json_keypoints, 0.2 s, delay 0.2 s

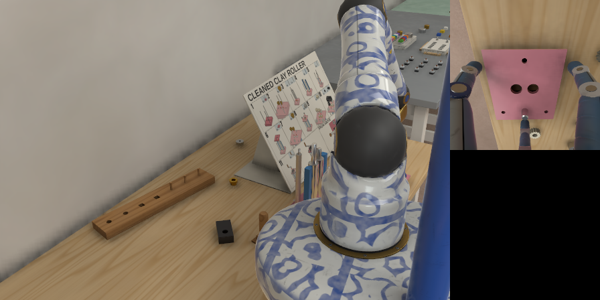R 90 -514 24, 1 0 -100, 76 -65 1, 142, tips 0 -81 147, 70 40 147, -70 40 147. Base. Camera -45 716 785, 39 -78 -48, -90 -42 -5
{"arm": {"points": [88.3, -514.3, 144.4, 28.5, -460.7, 23.9, 151.1, -566.8, 24.9], "thumb": [0.0, -80.6, 146.8], "index": [69.8, 40.0, 146.8], "middle": [-69.9, 40.3, 146.9]}, "base": [0.0, 0.0, 0.000]}

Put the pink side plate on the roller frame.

{"arm": {"points": [88.4, -514.0, 144.8, 36.5, -467.4, 24.3, 143.3, -559.9, 25.3], "thumb": [0.0, -67.8, 148.2], "index": [54.9, 31.5, 148.9], "middle": [-55.2, 31.7, 148.9]}, "base": [-0.1, 0.2, 0.000]}
